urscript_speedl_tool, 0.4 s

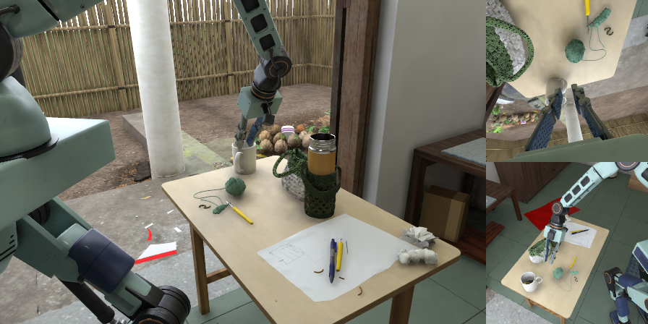R -6 334 990, -26 84 47, -87 0 -49, 25. Camera 489, -1 38 93, 100 4 0

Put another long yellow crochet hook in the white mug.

speedl(in_tool([0.203, 0.118, -0.046, 0.00, 0.13, -0.02]), a=5)
rq_move(202)
